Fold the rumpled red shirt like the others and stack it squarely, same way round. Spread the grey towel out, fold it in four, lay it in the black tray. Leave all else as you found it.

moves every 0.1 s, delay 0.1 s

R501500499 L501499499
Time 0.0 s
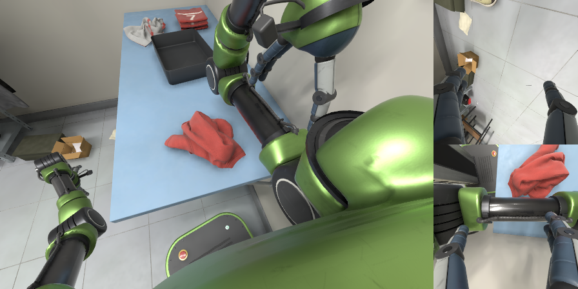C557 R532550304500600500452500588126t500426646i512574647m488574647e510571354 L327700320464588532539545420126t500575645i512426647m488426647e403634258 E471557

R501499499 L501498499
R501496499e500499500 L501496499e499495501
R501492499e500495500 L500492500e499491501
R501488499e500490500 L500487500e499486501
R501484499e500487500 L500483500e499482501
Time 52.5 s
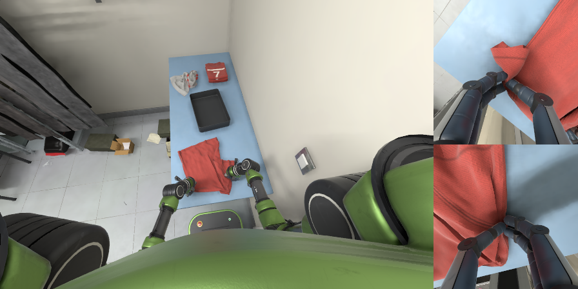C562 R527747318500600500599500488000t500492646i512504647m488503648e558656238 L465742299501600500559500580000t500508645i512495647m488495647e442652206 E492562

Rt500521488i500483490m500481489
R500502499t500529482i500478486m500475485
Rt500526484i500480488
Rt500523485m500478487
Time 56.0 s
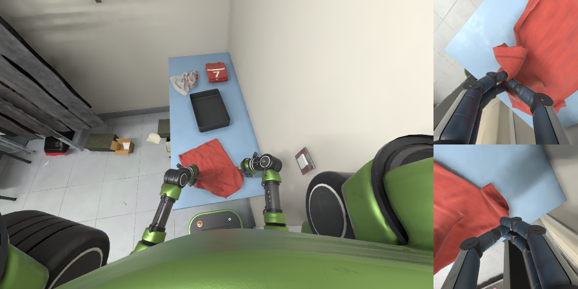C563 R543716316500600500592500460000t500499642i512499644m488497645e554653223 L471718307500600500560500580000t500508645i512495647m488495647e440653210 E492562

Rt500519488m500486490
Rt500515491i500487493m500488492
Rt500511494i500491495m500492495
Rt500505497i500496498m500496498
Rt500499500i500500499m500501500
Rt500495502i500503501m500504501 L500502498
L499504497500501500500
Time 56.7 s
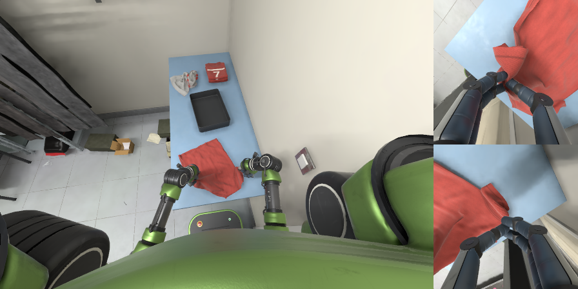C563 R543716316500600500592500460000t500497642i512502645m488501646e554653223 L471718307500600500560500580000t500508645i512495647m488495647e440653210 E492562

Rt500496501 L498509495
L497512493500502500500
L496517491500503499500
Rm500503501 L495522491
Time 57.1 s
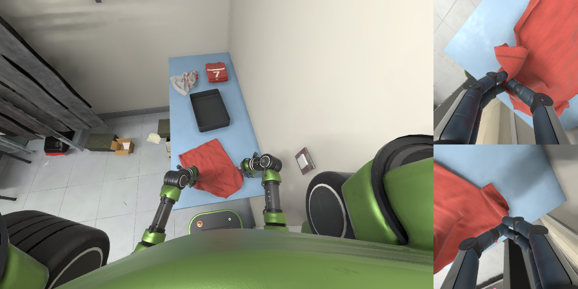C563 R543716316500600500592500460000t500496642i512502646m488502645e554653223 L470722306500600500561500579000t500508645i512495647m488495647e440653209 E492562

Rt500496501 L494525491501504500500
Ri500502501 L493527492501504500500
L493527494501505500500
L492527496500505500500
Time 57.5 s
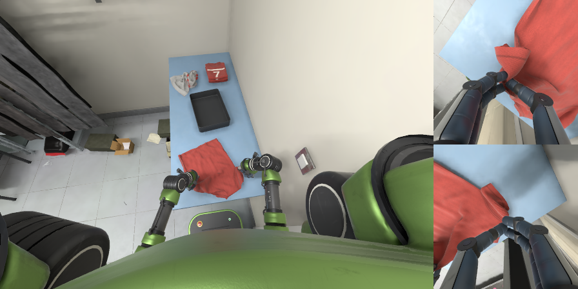C562 R543716316500600500592500460000t500493643i512504646m488504646e554653223 L468730303500600501565500576000t500508645i512495647m488495647e441653208 E492562

Rt500506497i500495497m500495497 L492527499500506500500
Rt500517491i500486493m500486493 L491527501500506500500
Rt500524485i500480488m500480488 L491525503500506500500
Rt500516491i500487493m500486493 L491521504500505500500
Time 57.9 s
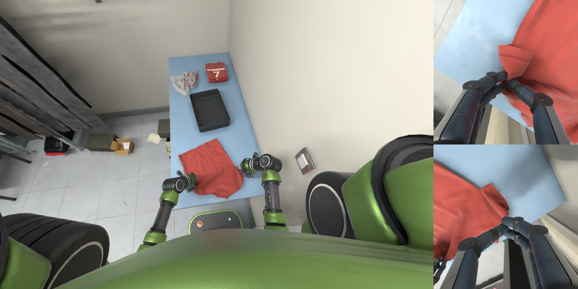C562 R543716316500600500592500460000t500499640i512500644m488500644e554653223 L466739303500600500570500572000t500508645i512495647m488495647e443654210 E492562

Rt500507496i500493496m500493496 L493516504500504500500
Rt500500501i500498499m500498499 L494512503500503500500
Rt500494503i500503502m500503502 L497508503
Rt500494503i500504502m500504502 L498504501
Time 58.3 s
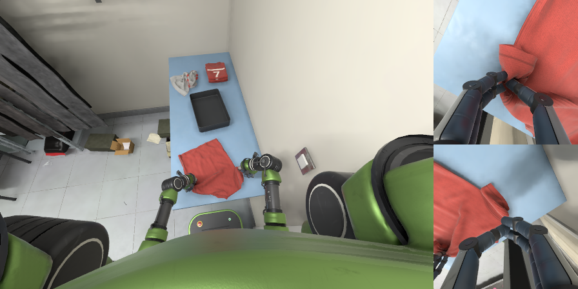C563 R543716316500600500592500460000t500497641i512502645m488502645e554653223 L463744305500600500572500569000t500508645i512495647m488495647e445654213 E492562

L499502500500501500500
hold
Rt500497501
Rt500501500i500499499m500499499
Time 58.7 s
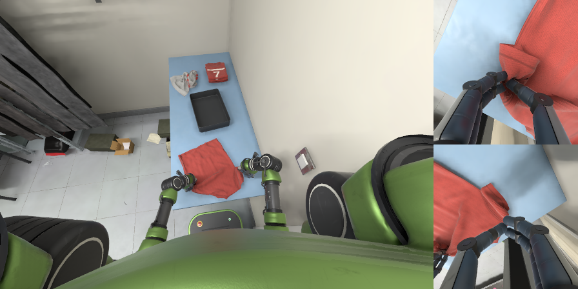C562 R543716316500600500592500460000t500493643i512505646m488505646e554653223 L463744305500600500573500569000t500508645i512495647m488495647e445654214 E492562

Rt500512494i500490495m500489495 Lt500472483i500522488m500522488
Rt500522487i500481490m500481490 Lt500487492i500508494m500508495
Rt500523486i500480489m500480489 Lt500511499i500485499m500485499
Rt500514492i500487493m500487493 Lt500525501i500478500m500478500
Rt500507496i500493496m500493496 Lt500529501i500472500m500472500
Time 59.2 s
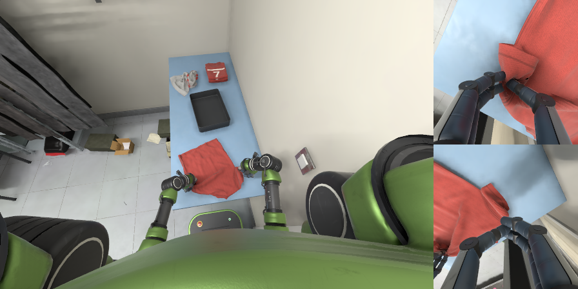C562 R543716316500600500592500460000t500500640i512500644m488500644e554653223 L463744305500600500573500568006t500512644i512489646m488489645e445655214 E492562

Rt500501500i500498499m500498499 Lt500518501i500481501m500481501
Rt500495502i500503501m500503501 Lt500506500i500491500m500491500
Rt500494503i500503502m500503502 Li500498500
Ri500503501m500503501
Rm500502501
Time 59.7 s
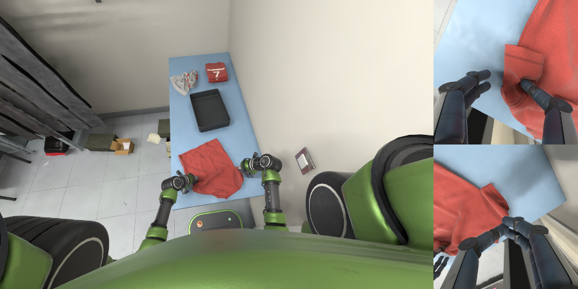C562 R543716316500600500592500460000t500494643i512504646m488504646e554653223 L463744305500600500573500568050t500534645i512467647m488467646e445655214 E492562

Rt500497501
Rt500499500i500499500m500499500
Rt500512494i500490495m500490495
Rt500522487i500482490m500482490
Rt500523485i500481488m500481488
Rt500514491i500487493m500487493
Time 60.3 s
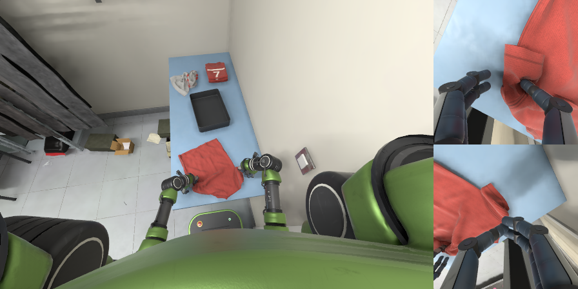C562 R543716316500600500592500460000t500499640i512501644m488501644e554653223 L463744305500600500573500568050t500534645i512467647m488467646e445655214 E492562

Rt500506497i500493497m500493497
Rt500500501i500498500m500498500
Rt500495503i500503502m500503502
Rt500494503i500503502m500504502
Rt500495502i500503501m500503501
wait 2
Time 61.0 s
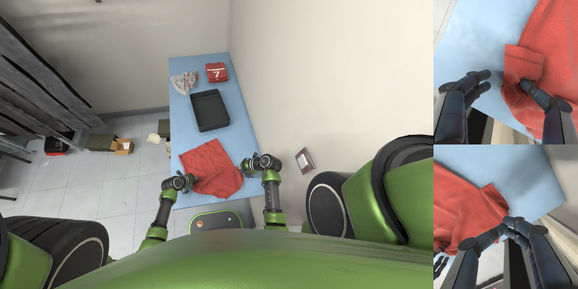C562 R543716316500600500592500460000t500494643i512504646m488504647e554653223 L463744305500600500573500568050t500534645i512467647m488467646e445655214 E492562

Rt500501500i500499499m500499499
Rt500512494i500489495m500489495
Rt500522487i500481490m500481490
Rt500523485i500480488m500480488
Rt500514490i500489492m500489492 L501496499
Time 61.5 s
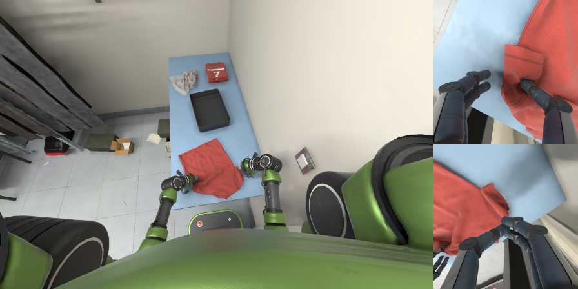C562 R543716316500600500592500460000t500499640i512500645m488500645e554653223 L463744305500600500573500568050t500534645i512467647m488467646e445655214 E492562

Rt500491500i500510500m500510500 L501492499
R501499499t500473505i500524503m500523503 L500486498500499500500
R502499500t500470506i500529504m500529504 L500481497500498500500
R503498500t500475504i500525503m500525503 L499474497
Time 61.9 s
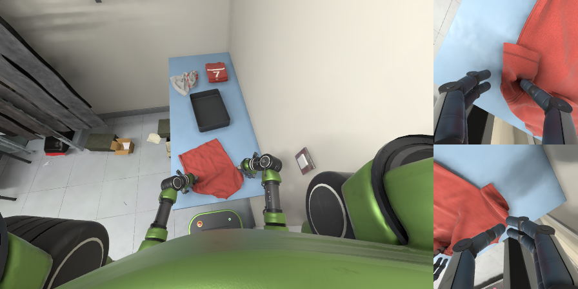C563 R543716316500600500592500460023t500478644i512519646m488519647e554653223 L463741304500600500572500569050t500534645i512467647m488467646e445654212 E492562

R503498500i500514501m500514501 L499468496500497501500
R503498499500500499500i500505500 L498464495500495500500
R503497499t500499500 L496464494500492500500
R504497498m500500499 L493464493500490500500
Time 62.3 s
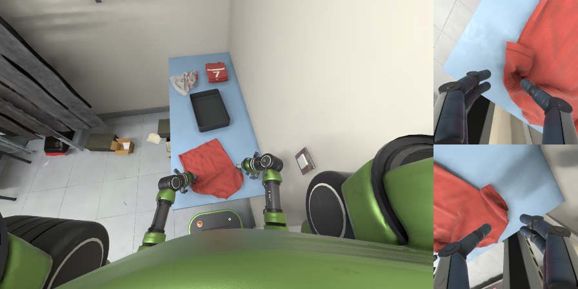C563 R544716316500600500592500460048t500467645i512532647m488532647e553653223 L463730303500600500569500572050t500534646i512467647m488467646e444653207 E492562

R504496497 L491465491500488500500
R504496497t500501501 L488466490500488501500
R504496496i500499499m500499500 L486468489500487500500
R504496496 L484471489500488500500
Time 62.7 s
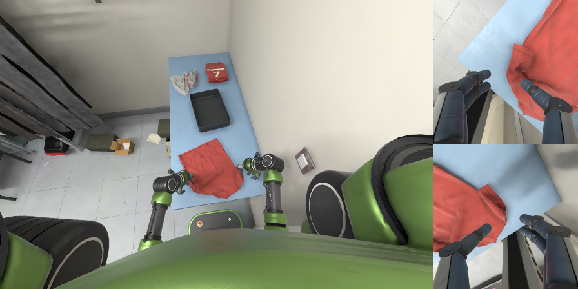C562 R545715315501600500592500460048t500467645i512532647m488531647e553653223 L460720301500600500560500580050t500534646i512467647m488467646e444651202 E492562

R504496496 L485475489500489500500
R504496496 L487480491500492501500
R503497497 L489485493500494501500
R502498498 L493490495500496500500
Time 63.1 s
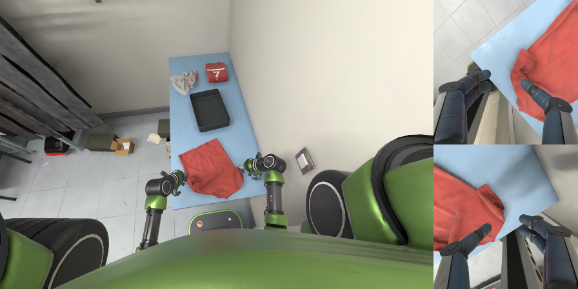C562 R547714314501600500592500460046t500468646i512531646m488531647e552652222 L455712298500600501550499587050t500534646i512467647m488467646e447648196 E492562

hold
hold
hold
hold
R497499505500499500500i500501500m500501500 L499499505500501500500t500499500i500501500m500501500
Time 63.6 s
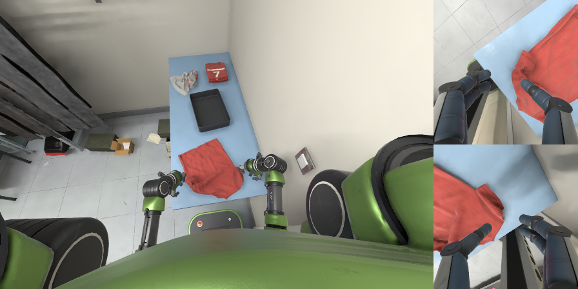C562 R547713314501600500592500460046t500468646i512531646m488531647e552652221 L454711297500600501548499588050t500534646i512467647m488467646e447648195 E492562

R493498511500497500500 L498499510500502500500t500495499i500504499m500504499
R488497520500494500500 L497498517500504500500t500499500i500502500m500502500
R483496528500492500500 L496497523499506500500t500495500i500504500m500503500
R478495537500489501500 L495496530499508500500t500501501i500499501m500499501
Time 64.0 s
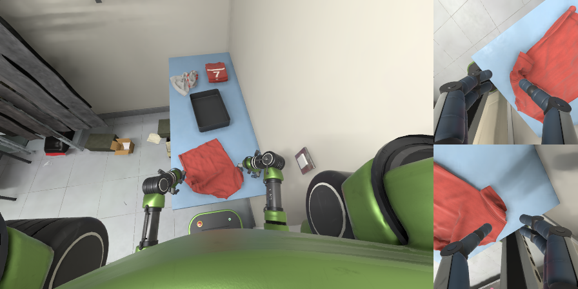C562 R544713319501600500594499465047t500468646i512531646m488531647e554654227 L453710301500600501551499586045t500531645i512470646m488469646e448650200 E492562

R474494544499487501500 L494496536499509500500i500499500
R471493549500485501500 L494495539500510500500m500499500
R469493550500484500500 L494495541500511500500t500501500
R469492550500484500500 L494495541500511500500
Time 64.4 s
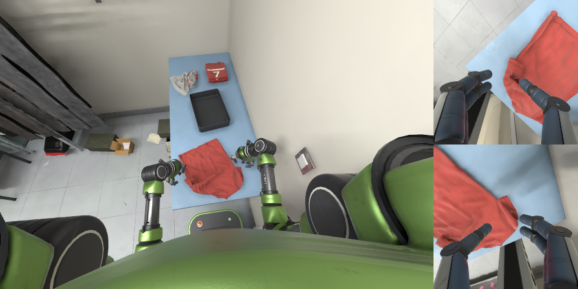C563 R535711334500600500598500480047t500468646i512532646m488531647e556657244 L451709313500600500560500580046t500532646i512469646m488469647e448654213 E492562

R469492550500485500500 L494494541500511500500
R470492550500485501500 L493494540500511500500
R470492550500485501500 L493494540500511500500
R470492549500484501500 L493494540500511500500
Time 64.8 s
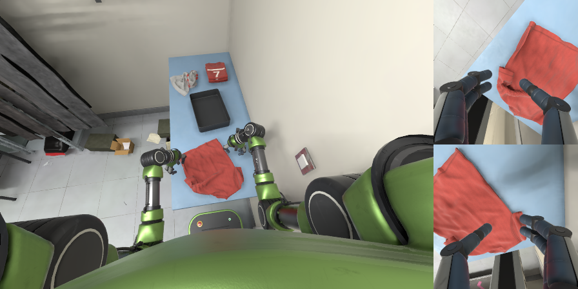C563 R525709350501600499600499497047t500468646i512532646m488531647e554656264 L449707326500600499570500572046t500532646i512469646m488469646e447657228 E492562

R469492550500484501500 L494494540500510500500
R469492550500484501500 L494494540500510500500
R469491550501485501500 L494494540501510500500
R470491549501485500500 L493494540500511500500
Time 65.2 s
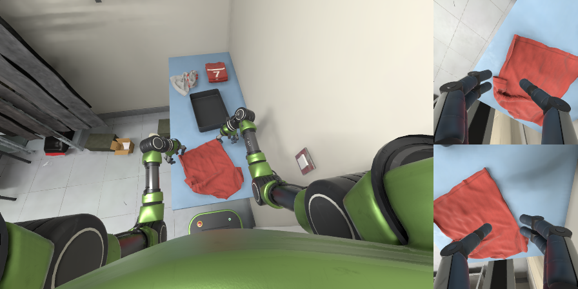C563 R516707364500600499599500512047t500468646i512532646m488531647e551653279 L447706338500600499576501564046t500532646i512469646m488469646e446657239 E492562

R471492548501485500500 L493494539500511500500
R473492544500486500500 L494494536500510500500
R476493538500488501500 L495495531500508500500
R481494529500491501500 L497496524501506500500
